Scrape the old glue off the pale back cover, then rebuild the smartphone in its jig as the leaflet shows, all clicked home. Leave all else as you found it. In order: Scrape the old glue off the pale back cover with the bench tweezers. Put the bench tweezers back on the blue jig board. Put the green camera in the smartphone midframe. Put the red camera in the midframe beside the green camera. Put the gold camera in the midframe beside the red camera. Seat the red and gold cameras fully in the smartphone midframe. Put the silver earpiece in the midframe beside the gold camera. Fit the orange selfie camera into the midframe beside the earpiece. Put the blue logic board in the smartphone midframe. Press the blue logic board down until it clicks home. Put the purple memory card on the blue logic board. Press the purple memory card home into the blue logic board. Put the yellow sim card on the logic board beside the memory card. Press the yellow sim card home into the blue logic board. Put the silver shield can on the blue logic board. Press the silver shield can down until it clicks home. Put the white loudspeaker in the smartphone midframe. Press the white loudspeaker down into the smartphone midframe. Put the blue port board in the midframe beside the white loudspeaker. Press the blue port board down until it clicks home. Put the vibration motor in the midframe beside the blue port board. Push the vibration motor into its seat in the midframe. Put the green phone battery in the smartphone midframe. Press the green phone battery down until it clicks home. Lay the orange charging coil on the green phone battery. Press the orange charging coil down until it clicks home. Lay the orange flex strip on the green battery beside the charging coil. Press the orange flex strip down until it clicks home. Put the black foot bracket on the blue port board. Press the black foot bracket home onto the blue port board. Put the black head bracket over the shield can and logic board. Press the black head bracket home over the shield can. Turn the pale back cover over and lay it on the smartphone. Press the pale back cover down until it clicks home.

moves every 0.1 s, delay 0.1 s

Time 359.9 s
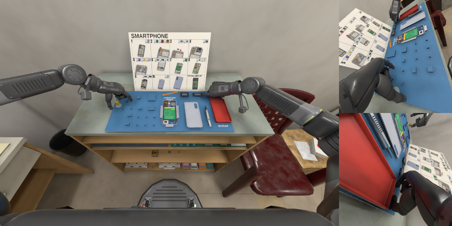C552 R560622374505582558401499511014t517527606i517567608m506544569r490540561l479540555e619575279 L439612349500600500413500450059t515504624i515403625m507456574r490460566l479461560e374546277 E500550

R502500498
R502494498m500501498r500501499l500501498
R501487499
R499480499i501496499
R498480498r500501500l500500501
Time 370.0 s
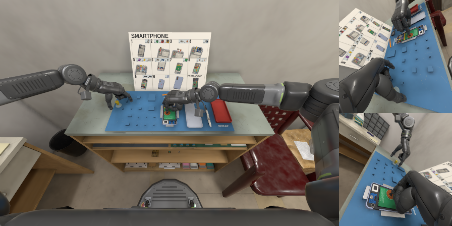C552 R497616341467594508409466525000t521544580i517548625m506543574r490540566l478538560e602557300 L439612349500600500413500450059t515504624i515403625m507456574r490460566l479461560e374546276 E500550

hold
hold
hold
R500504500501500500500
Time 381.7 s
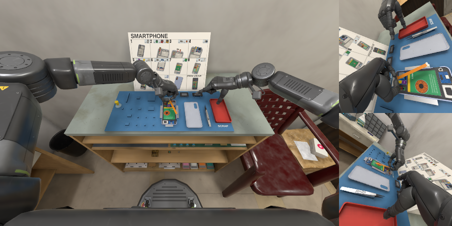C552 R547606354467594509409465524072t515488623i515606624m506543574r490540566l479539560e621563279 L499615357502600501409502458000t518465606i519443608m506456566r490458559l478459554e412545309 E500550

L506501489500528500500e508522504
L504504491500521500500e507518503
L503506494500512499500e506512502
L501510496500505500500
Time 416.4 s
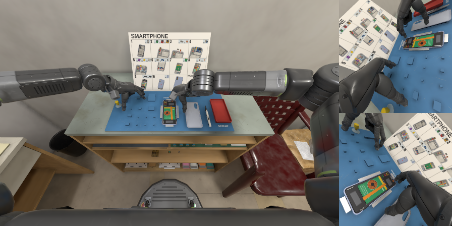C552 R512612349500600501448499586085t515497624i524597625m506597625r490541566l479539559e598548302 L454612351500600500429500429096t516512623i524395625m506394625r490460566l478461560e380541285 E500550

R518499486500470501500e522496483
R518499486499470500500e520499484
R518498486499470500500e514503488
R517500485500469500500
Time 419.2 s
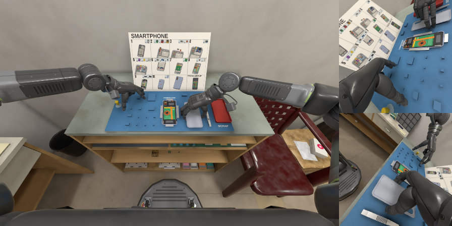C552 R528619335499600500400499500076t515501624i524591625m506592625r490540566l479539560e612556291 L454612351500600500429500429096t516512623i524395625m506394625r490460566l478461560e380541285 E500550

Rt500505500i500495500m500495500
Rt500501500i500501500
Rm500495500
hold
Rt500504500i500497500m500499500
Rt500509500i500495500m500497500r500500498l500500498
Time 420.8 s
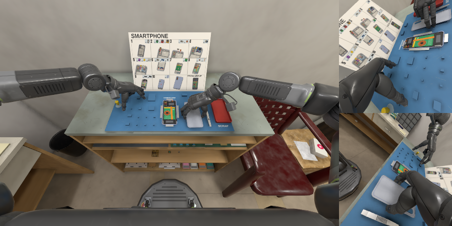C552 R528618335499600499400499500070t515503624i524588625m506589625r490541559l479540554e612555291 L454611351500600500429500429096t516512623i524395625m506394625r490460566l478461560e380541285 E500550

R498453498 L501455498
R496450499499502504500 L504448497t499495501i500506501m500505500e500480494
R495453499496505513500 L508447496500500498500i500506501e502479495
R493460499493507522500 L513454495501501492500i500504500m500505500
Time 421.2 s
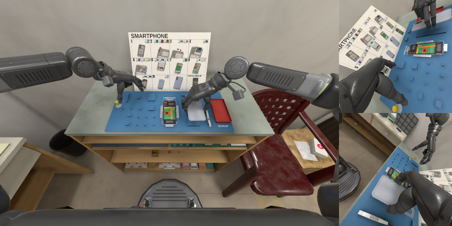C552 R528602335498600500400498500070t515503624i523588625m506588625r490542558l478541553e613550290 L454595351500600501429501429096t515511623i524397625m506395625r490460566l478461560e379536282 E500550

R492464499491508527500e513512486 L514465494501502482500t500495501i500498499m500505500
R490466500491509529500 L514474494502503474500
R488467499491510530500 L514479493502502470500i501495498
R487468498490510530500 L517480492503502469500t500496500i500494498l501500499
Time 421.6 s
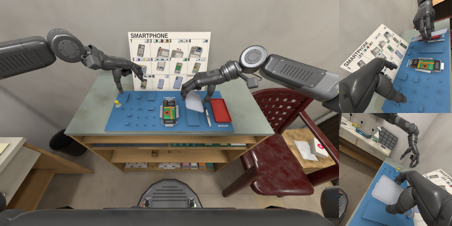C552 R523587334465593491407466513070t515503624i523588625m506588625r490542558l478541553e618553285 L460580349521598502429516431087t515505625i523405627m506401625r490460566l478461560e376536278 E500550

R487468498490509530500e505534488 L520481492503502469500t500500499i501493498l501500500
R488469498491509530500t499509500i500496500e501544488 L522482492503503470500i500496498
R487470497491510531500e497552487 L522483492503503469500t500502500
R486470497490510531500e492555487 L523484491503503469500i500498499
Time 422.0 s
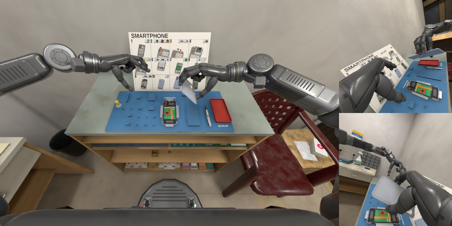C552 R517574334430570487430435529070t515503624i524588625m506588625r490542558l478541553e620566280 L469572346558581504440546435086t515503624i523402627m506402625r490460566l479461559e372547274 E500550

R485470497490509531500e484558489 L523485491502502469500
R485470497490509530500e476562489 L524484491502503470500
R485470496490510530500e467565489 L524485492503503469500t500499500i501492498m500501500
R486472496491509528500e462562489 L525485492503503469500t500494501i500494499m500503500r500500499l500500499
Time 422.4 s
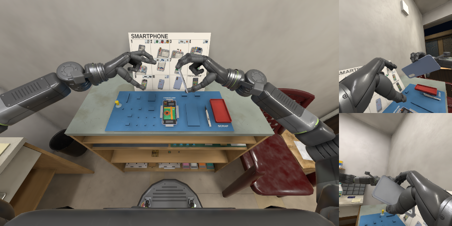C552 R510561333407535491465419546070t514503624i524588625m506588625r490542558l478541553e615587276 L479565343586551504462569438085t515504625i523405627m506402625r490460566l479461559e373566274 E500550

R488476497492508525500e459553491 L525485492503502469500r500500497l500500497
R492483498495506518500e468536493 L523486493502502472500t500501499i500501499m500499500r500500501l500500501e553581498
Re481519496 L519489494502502476500t500504499i500503499m500498500l500500501e556571495
L513492496501501483500r500500502
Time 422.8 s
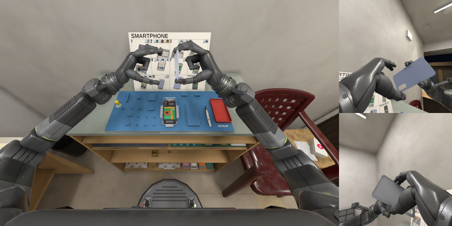C552 R505550333400503499497418557070t514503624i524588625m506588625r490542558l478541553e601607272 L489558341599514502490581442082t515499625i523400626m506405625r490460564l479461558e388596275 E500550

Rt501508501 L507496497
R500499499 L503498498500500497500
hold
hold
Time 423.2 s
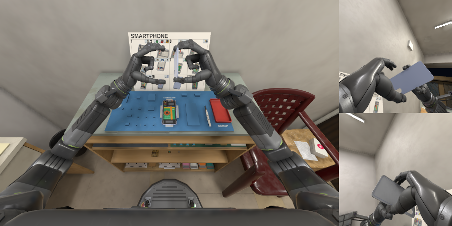C552 R505549333400500500500418557070t514503625i524588625m506588625r490542558l478541553e599608272 L492555340600499501502582443086t515504624i523402625m506403625r490460566l478461560e399608274 E500550

hold
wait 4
R499499499
hold
R499499499
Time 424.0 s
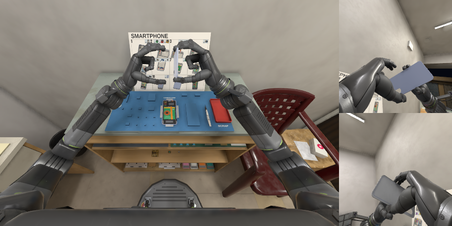C552 R505549333400501500500418557070t515503625i524588625m506588625r490542558l478541553e600608272 L493555340600498501502582443086t515504624i523402625m506403625r490460566l478461560e399609274 E500550

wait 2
L507500500501500500500
L514500502502500500500t500499500i500502500e518509505
R500499499 L518500502502500499500t500494501i500504501m500503500r500500499l501500499e523512506
L517500501t500498500i500502500m500502500r500499500l501500500e521511505
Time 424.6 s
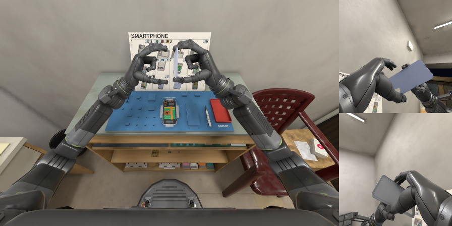C552 R505549333400501500500418557070t515503625i524588625m506588625r490542558l478541553e600608272 L495555340600498501502583444086t515504624i523403625m506403625r490460566l478461560e402610275 E500550

L515500500501500500500r500500501e516507504
L513499499r500500501e513504504
L508498499
hold
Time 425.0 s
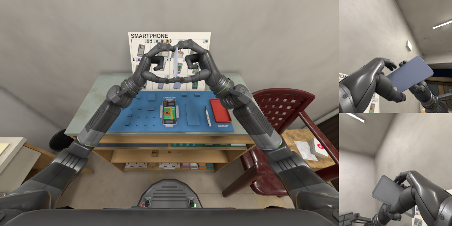C552 R505549333400501500500418557070t515503625i524588625m506588625r490542558l478541553e599608272 L501555341600498501502583445082t515502624i523405625m506405625r490460566l479461559e409613276 E500550

hold
hold
Lt500495500i500507500m500505500
hold
Lt500495500i500507500m500505500
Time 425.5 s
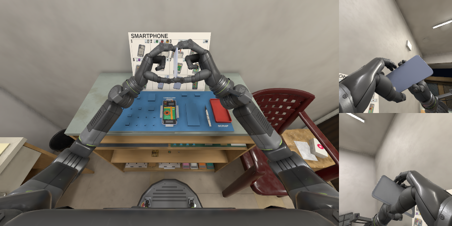C552 R505549333400501500500418557070t515503625i524588625m506588625r490542558l478541553e599608272 L502555341600498501502583445077t515499624i523408625m506407625r490460566l479461560e410613277 E500550

Lt500495500i500502500m500505500
Lt500499500m500505500
Li500502501m500501500
Lt500495501i500505501m500501500r500500499l500500499
Lt500492501m500502500r500500497l500500498
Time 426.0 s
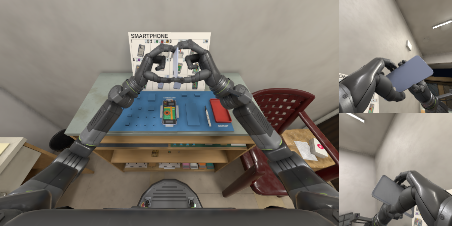C552 R505549333400501500500418557070t515503625i524588625m506588625r490542558l478541553e599608272 L502555341600498501502583445072t515498624i523411625m506411625r490460566l479461560e410613277 E500550

Ll500500497
Lt500493500m500503500r500500497
Li500505500r500500497l501499497
Lr500500497
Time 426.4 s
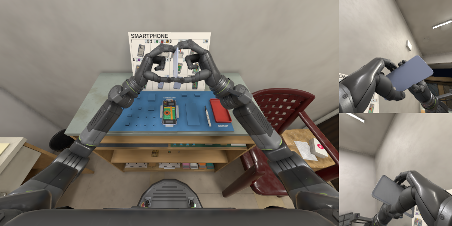C552 R505549333400501500500418557070t515503625i524588625m506588625r490542558l478541553e599608272 L502555341600498501502583445070t515496625i523411626m506411625r490460563l479461557e410613277 E500550

hold
Lr500499498l500499498
hold
hold
L499499499r500499498
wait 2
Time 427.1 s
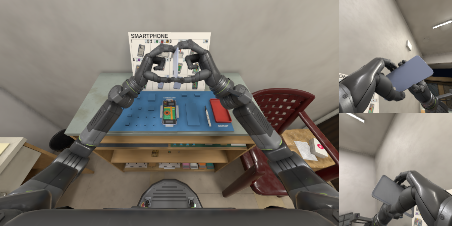C552 R505549333400501500500418557070t515503625i524588625m506588625r490542558l478541553e599608272 L502555341600498501502583445070t515496625i524411625m506411625r490459559l479459553e410613277 E500550

hold
Rt500504500i500498500m500498500
Rt500501500i500500501m500499500
Rt500499500i500501500m500501500
Rt500499500i500502500m500502500
Rt500498500i500503499m500503500
Rt500497500i500503500m500503500
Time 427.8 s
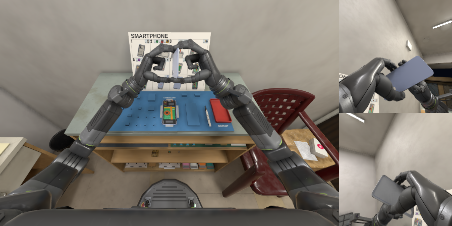C552 R505549333400500500500418557074t515501625i524589625m506589625r490542558l478541553e599608272 L502555341600498501502583445070t515496624i524411625m506411625r490458558l479459553e410613277 E500550

Rt500496500i500504500m500504500
Rt500498500i500506500m500505500r500500502l500500502
Ri500504500r500499505
Rt500501500l501497503
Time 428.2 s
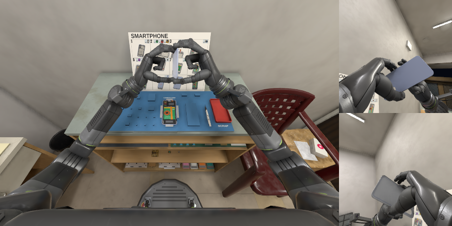C552 R505549333400501500500418557083t515497624i524595625m506595625r490541559l478541554e599608272 L502555341600498501502583445070t515496624i524412625m506411625r490458558l479459553e410613277 E500550

Rr500499505l501498503
Rr500500502l500499504
R508499499r500500502
R522499499r500500502l500500502e503506487
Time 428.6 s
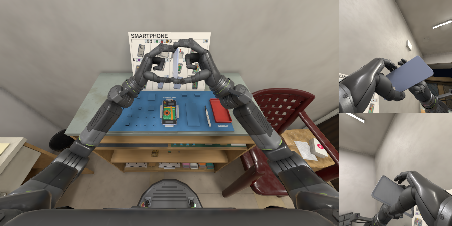C552 R505549333400501500500418557083t515498624i524596625m506596625r490540564l479539558e599608272 L502555341600498501502583445070t515496624i524412625m506411625r490458558l479459553e410613277 E500550

R534502499500499498500e506507482
R538508500501499494500
R533516501502497486500 L500501499501501504500
R524523503504496477500 L499505501503503511500t502493500e487486508
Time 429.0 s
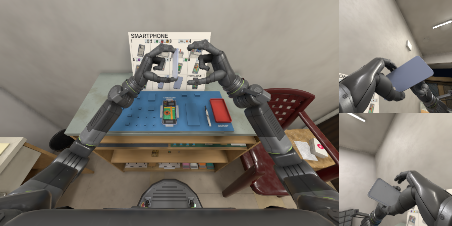C552 R518552333400506500495418556083t515498624i524596625m506596625r490540566l479539559e602610267 L502555341600498501502583445070t515496624i524412625m506411625r490458558l479459553e410613277 E500550

R515528504505495471500t500505500i500493500m500494500 L498509502506505518500e477472515
R511532504506494468500t500511500i500487500m500489500 L498512504507507524500e472460521
R509534504506494467500t500511500i500487500m500488500 L498514504508508527500e471452524
R509534504506494468500t500511500i500487500m500488500 L498514504508508528500
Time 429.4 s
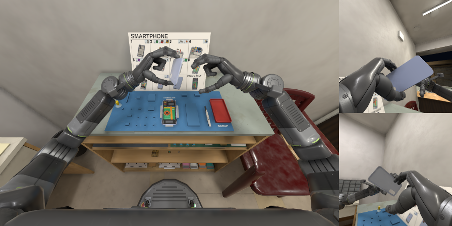C552 R524565334410543494460423549068t515505625i524587625m506588625r490540566l479539559e614597267 L502561342597524494476585452070t516496624i524411625m506411625r490458558l479459553e402604282 E500550

R509535504506494467500t500510500i500487500m500488500 L499514503509508529500
R509534503506495468500t500510500i500488500m500488500 L500514502509508529500t499493501i499504500
R509534503506495467500t500510500i500490500m500488500 L500515502509509529500
R508535503506495467500t500509500i500496500m500495500 L500515502508509529500
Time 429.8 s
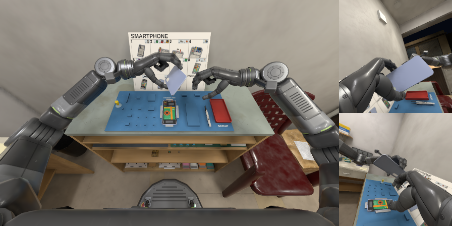C552 R529581336438578493427445540041t515517625i524572625m506574625r490540566l479539559e618586272 L501569343579560489440573467070t516497624i523412625m506411625r490458558l479459553e395586291 E500550

R507536503506494467500t500505500i500497500m500495500 L501514502508508529500e507460521
R506536502506494468500t500503499i500497500r500500499 L502515502509508528500e510461520
R506534502505495470500t500501500i500499500m500498500r499500500 L502521502509508527500
R505530502505496474500t500502500r500500499 L501531503508507525500
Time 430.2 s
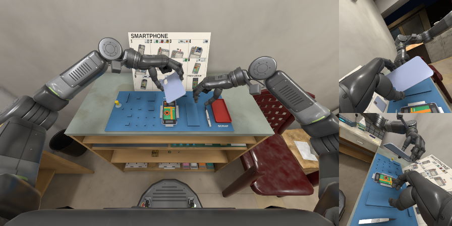C552 R534596338478597497407480530029t515524624i524567625m506567625r490540566l479539559e617579279 L500576344549586490414547482070t515496625i523411625m506411625r490458558l479459553e398570299 E500550

R504521501504497480500t501506499i499498500m500498499r500500498l500500499 L500541504507506523500
R501510500t500501500i499500500m500499500r501500500l501500500 L500549505506506521500
R500501499501499497500t500501500i500500501m500501500r500500501 L500551505506506520500
Ri501501500l500500501 L500550505506506519500e518499509
